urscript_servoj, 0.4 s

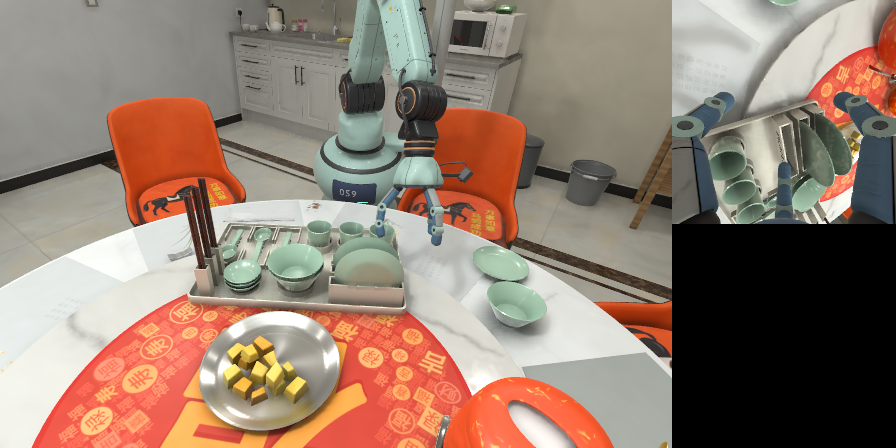R joints -22 16 112 -24 19 72, 492 183 154, 41 9 -91, 79 -52 31, 122, tips 0 -69 147, 60 34 147, -60 35 146. Torso joints 205. Base. Camera 1139 129 569, -83 -14 -54, -18 98 2
servoj([-0.3808, 0.2827, 1.9610, -0.4132, 0.3296, 1.2612])
rq_move(36)
set_thumb([0.000, -0.069, 0.147])
set_index([0.060, 0.034, 0.147])
set_middle([-0.060, 0.035, 0.146])
set_torso([0.205])
set_base([0.000, 0.000, 0.0000])

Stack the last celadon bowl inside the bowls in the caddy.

servoj([-0.5432, 0.5568, 1.4849, -0.2514, 0.7613, 1.0609])
set_index([0.060, 0.035, 0.147])
set_middle([-0.060, 0.035, 0.147])
